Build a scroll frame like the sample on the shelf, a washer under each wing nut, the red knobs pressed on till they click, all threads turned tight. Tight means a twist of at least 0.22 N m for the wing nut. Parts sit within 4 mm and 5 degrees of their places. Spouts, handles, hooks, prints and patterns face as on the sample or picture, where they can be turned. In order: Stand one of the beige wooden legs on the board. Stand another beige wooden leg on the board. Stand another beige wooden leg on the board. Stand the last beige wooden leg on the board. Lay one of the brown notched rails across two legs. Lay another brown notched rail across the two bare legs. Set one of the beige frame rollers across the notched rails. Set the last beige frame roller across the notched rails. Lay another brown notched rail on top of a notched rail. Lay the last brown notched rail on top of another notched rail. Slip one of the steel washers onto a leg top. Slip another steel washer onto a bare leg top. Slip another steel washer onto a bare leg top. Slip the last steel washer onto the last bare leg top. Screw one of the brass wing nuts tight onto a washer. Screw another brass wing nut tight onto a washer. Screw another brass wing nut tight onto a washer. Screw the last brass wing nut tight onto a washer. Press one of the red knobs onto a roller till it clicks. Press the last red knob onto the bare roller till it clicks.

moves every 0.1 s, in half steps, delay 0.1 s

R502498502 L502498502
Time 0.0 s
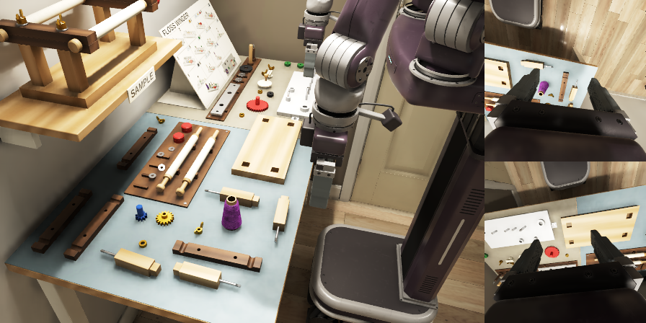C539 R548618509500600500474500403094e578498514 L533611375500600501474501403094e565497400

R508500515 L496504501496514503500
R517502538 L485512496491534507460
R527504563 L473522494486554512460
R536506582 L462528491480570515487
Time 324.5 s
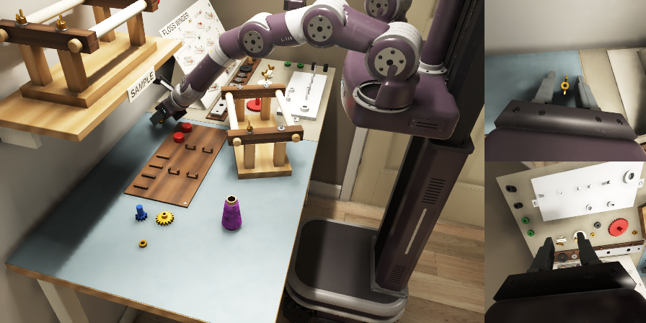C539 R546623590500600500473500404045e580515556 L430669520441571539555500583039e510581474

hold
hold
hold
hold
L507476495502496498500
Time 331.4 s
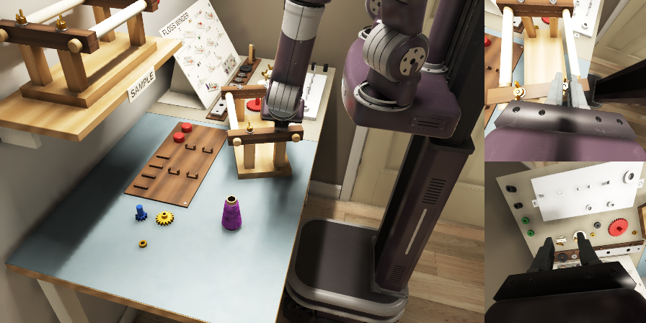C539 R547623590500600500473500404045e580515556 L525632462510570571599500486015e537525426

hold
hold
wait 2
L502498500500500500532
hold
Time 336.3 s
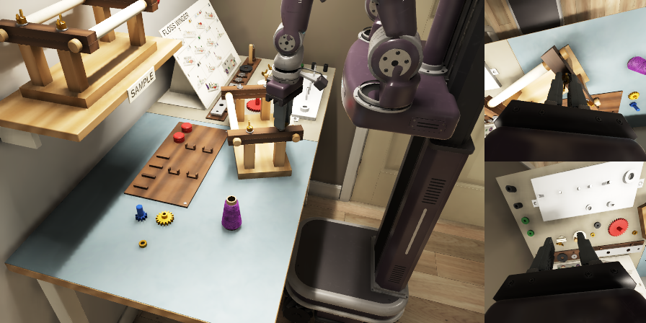C539 R546623590500600500473500404045e580516556 L525634459501600500430501428015e541509453

L500500500502614502500
L502500500500614502500
L502500500500614502500
L502500500500616500500
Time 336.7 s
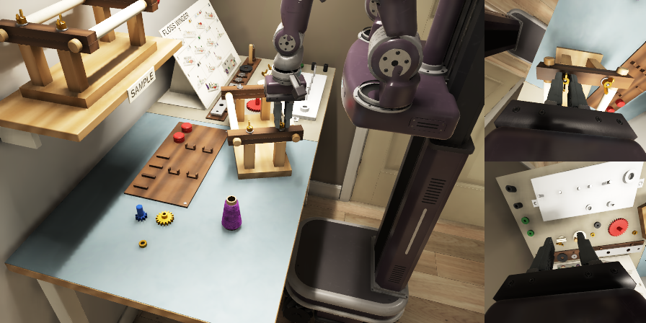C539 R546623590500600500473500404045e580516556 L525634459501600500400501503015e542509453

L502500500500614500500
L502500500502616502500
L502500500502616502500
L502500498500614500500
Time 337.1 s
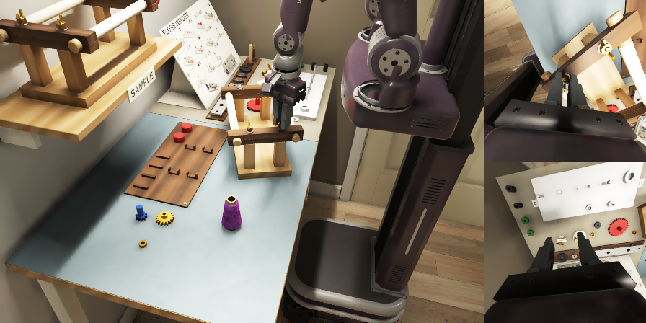C539 R546623590500600500473500404045e580516556 L525635459501600500435501576015e542510453

L502500498500600500500
L500500500500522500492
L500500500500438500531
L500500500500394500500
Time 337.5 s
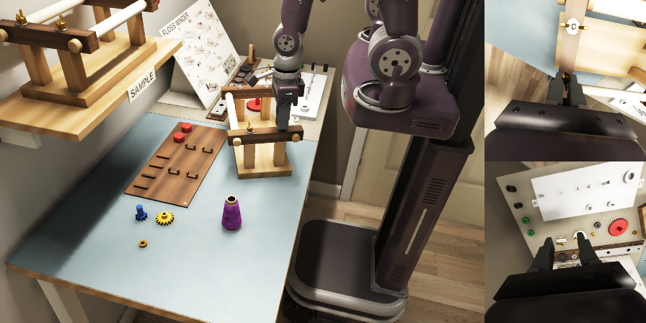C539 R546623590500600500473500404045e580516556 L525635459501600500487500599014e542510453

L502500498500386500500
L502498498500384500500
L502498500500386500500
L502498500498386500500
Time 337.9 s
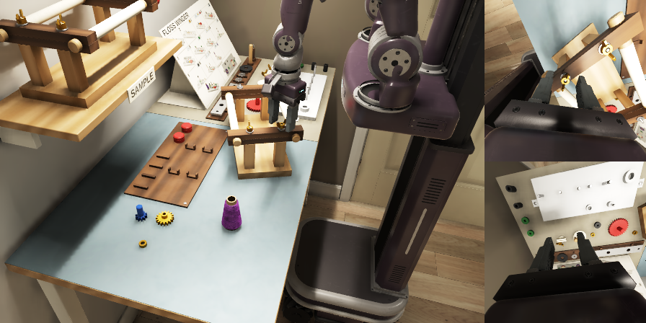C539 R546623590500600500473500404045e580516556 L525635459501600500420501560045e542510453

L502500500498386500500
L502500500500386500500
L502500498500386500500
L502498498500386500500
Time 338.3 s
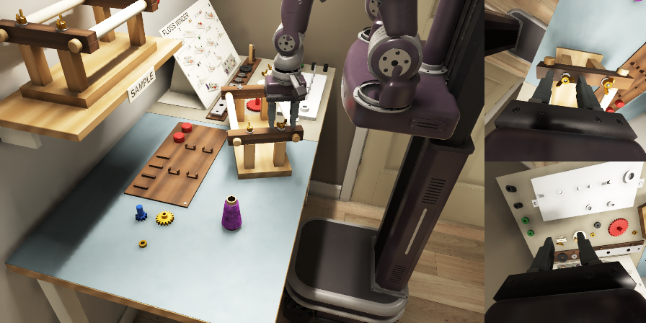C539 R546623590500600500473500404045e580516556 L525635459501600500402501481045e542510453

L502498498500386500500
L500498500500386500500
L502498500500386500500
L502498500500386500500
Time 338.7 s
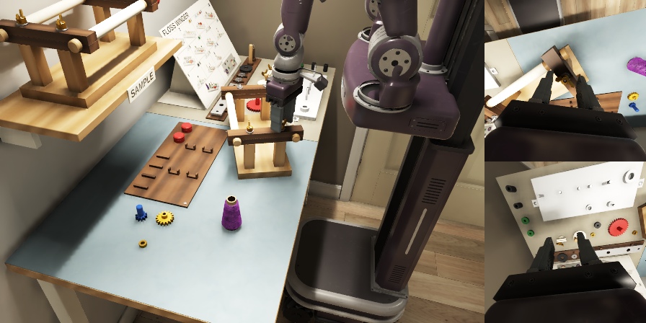C539 R546623590500600500473500404045e580516556 L525635459501600500448501415045e542510453

L502500498500400500463
L502500498500478500500
L502500500500562500500
L502498500500606500500
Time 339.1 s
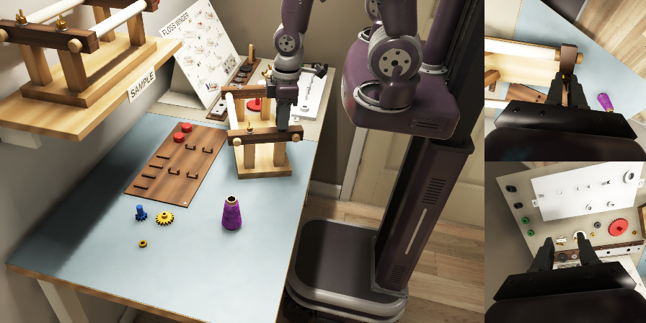C539 R546623590500600500473500404045e580516556 L525635459501600500502500400014e542510453

L502498500502614500500
L502498500502616500494
L502498500500616500500
L502498500500616502500
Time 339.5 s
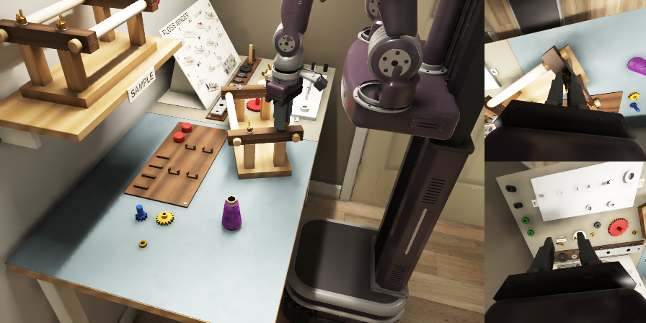C539 R546623590500600500473500404045e580516556 L525635459501600500431501428014e542510453

L502498500502614502500
L502498500502614500500
L502498500500616500500
L502498500500616502500
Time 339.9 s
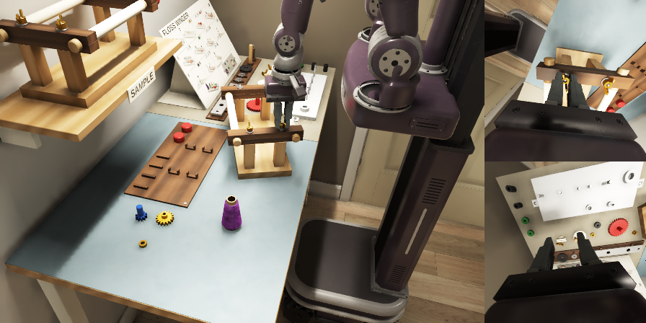C539 R546623590500600500473500404045e580516556 L525635459501600500400501503014e542510453

L500498500502614502500
L500498500502614502500
L500498500500616502500
L502498500500614502500
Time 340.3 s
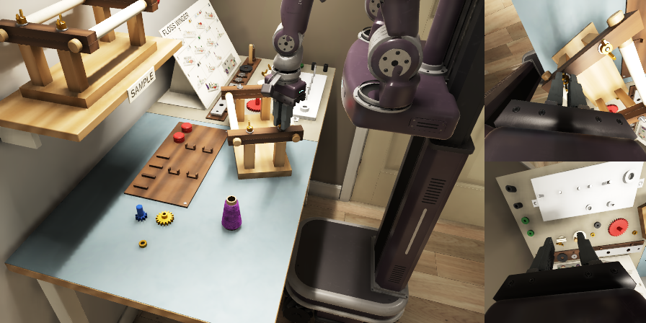C539 R546623590500600500473500404045e580516556 L525635459502600500435501576014e543510453

L502498500502600502500
L502498500502524500500
L502498500500438500531
L502498500500394500500
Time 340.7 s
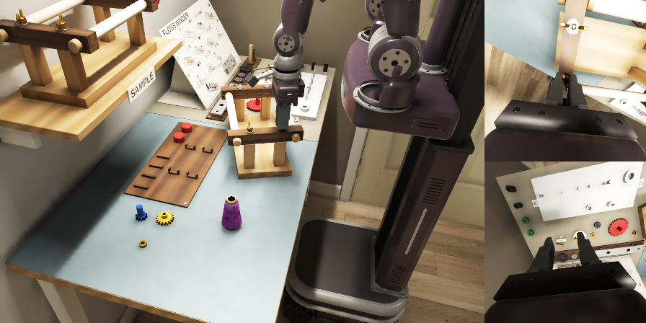C539 R546623590500600500473500404045e580516556 L525635459501600500487500599014e543510453

L502498500500386500500
L500498498500384500500
L502500498500386500500
L502500500500386500500
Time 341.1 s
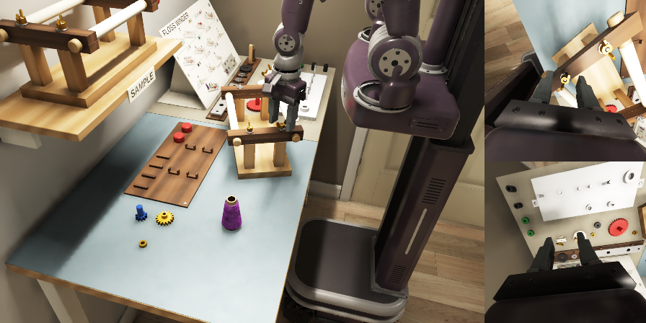C539 R546623590500600500473500404045e580516556 L525635459501600500420501560045e543510453

L502498500500386500500
L502498500500386500500
L502498498500386498500
L500500498500386498500
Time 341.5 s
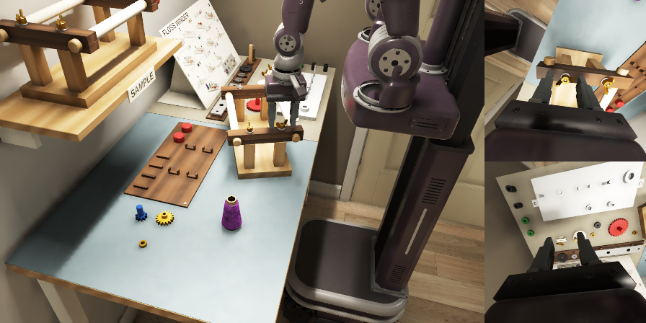C539 R546623590500600500473500404045e580516556 L525635459501600501404501471045e543510453

L500500498500384500500
L502500500498386500500
L502498500500386500500
L502498500500386500500
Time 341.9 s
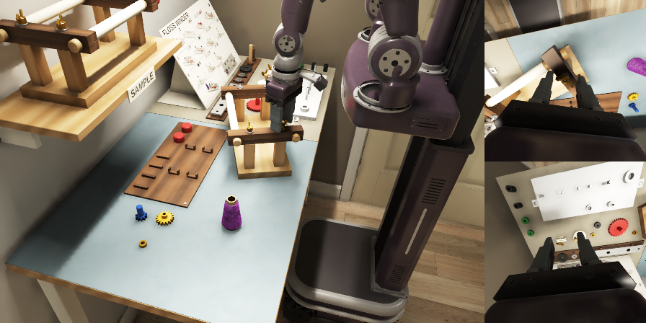C539 R546623590500600500473500404045e580516556 L525635459501600500448501415045e542510453

L502498498500392500500
L502498500500432500500
L502498500500474500500
hold
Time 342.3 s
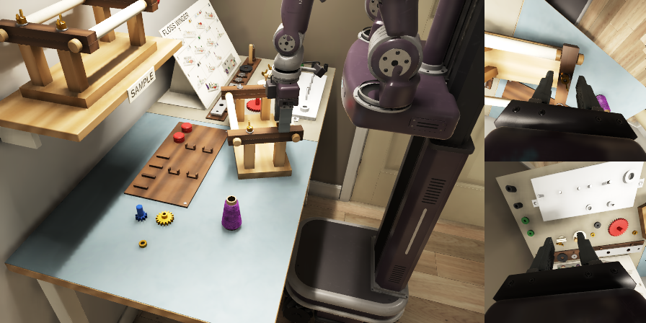C539 R546623590500600500473500404045e580516556 L525635459501600500516500401045e542510453

hold
L500500498500500500463
L501502496500508500500
L501500496500546500500
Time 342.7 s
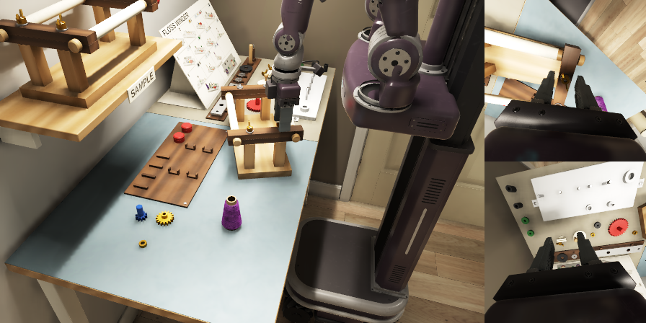C539 R546623590500600500473500404045e580516556 L525635459501600500518500402025e542510453

L502500498500588500500
L502500498502612500500
L502500498502616500500
L502500500500616502500
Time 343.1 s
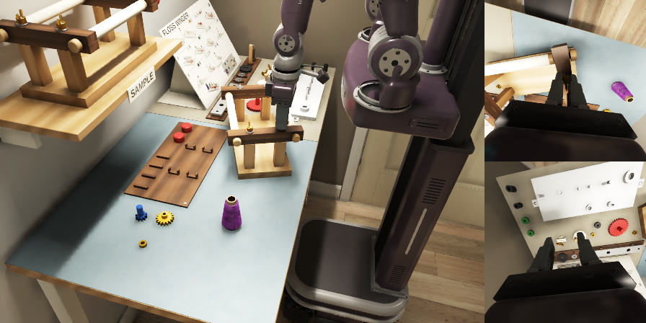C539 R546623590500600500473500404045e580516556 L525635459501600500466501406014e542510453

L502500500500616502500
L502500500500616500500
L502500498500614500500
L502500498502614502500
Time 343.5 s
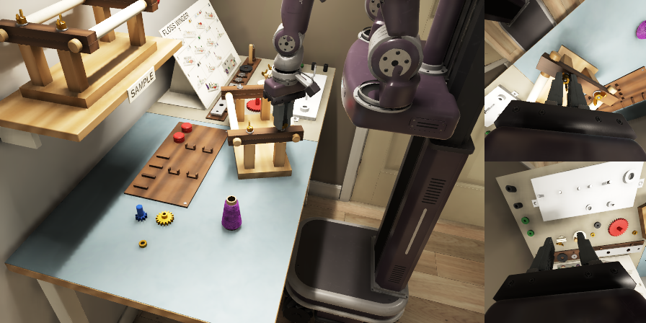C539 R546623590500600500473500404045e580516556 L525635459501600500407501463014e542510453

L502500500502614502500
L500500500500616500500
L500500500500616500500
L500500500502614502500
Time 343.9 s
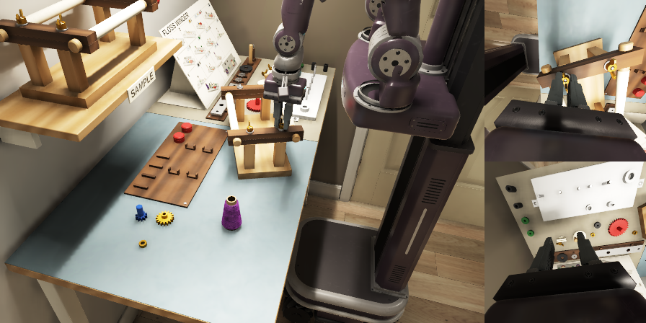C539 R546623590500600500473500404045e580516556 L525635459502600500410501544014e543510453

L500500498502614502500
L500500498502614502500
L500500500500600502500
L500500500500522502500
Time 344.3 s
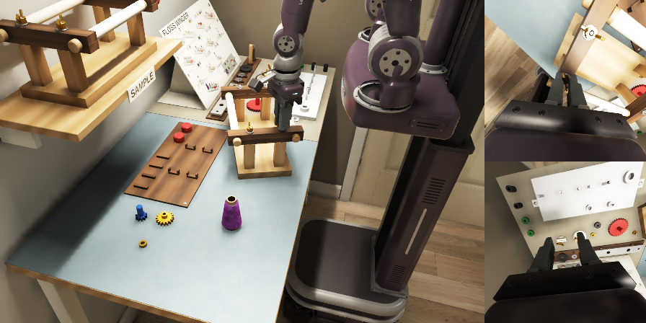C539 R546623590500600500473500404045e580516556 L525635459502600500472500596014e543510452

L500500500500438502531
L500500500500394502500
L502500500500386500500
L502498498500384500500
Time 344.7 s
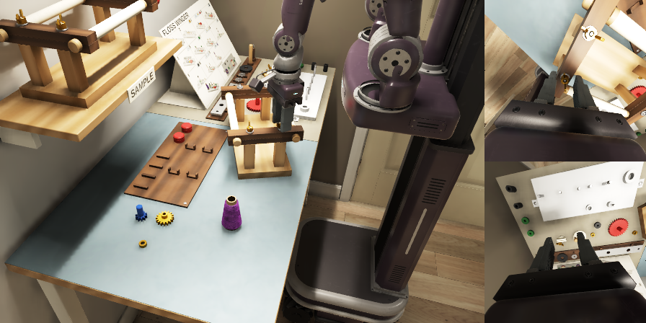C539 R546623590500600500473500404045e580516556 L525635459501600500452500588045e543510452

L502498498500384500500
Re500498500 L502498500500386500500e512504496
L502500500500386500500
L502498498500386500500
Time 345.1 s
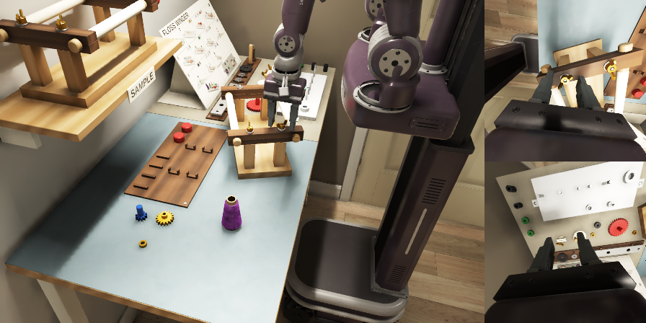C539 R546623590500600500473500404045e580516556 L525635459501600500403501523045e544511452

L502498498500384500500
L502500500500384498500
L502500500500386498500
L500498500500386500500
